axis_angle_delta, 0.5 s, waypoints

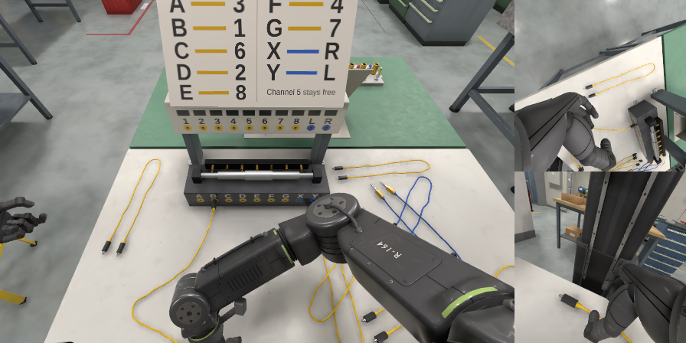R 107 38 36, -1 -41 -91, -100 2 0, 24, tips 14 14 91, 14 64 92, 6 37 62, -8 34 55, -18 33 50. L 363 442 236, 36 -92 -16, -1 -17 98, 23, tips 13 -15 90, 14 -64 91, 5 -36 63, -8 -34 56, -18 -33 50. Base. Head 0 53. Camera 127 4 676, 61 0 -80, 0 -100 0

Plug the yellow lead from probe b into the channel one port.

right position: 0.3 -1.8 -1.6; rotation: 0.57 -0.69 0.45 1.3; gripper: 1.6; thumb: 0.0 0.5 0.0; index: 0.0 -0.5 0.0; middle: 0.0 0.0 0.0; ring: 0.0 0.0 0.0; little: 0.0 0.0 -0.1
left position: 0.0 0.1 0.0; rotation: 0.61 -0.79 -0.05 0.4; gripper: 2.3; thumb: 0.1 0.0 0.0; index: -0.1 -0.1 0.0; middle: 0.0 0.0 0.0; ring: 0.0 0.1 0.0; little: 0.0 0.0 0.0
base: 0.1 0.0 0.0
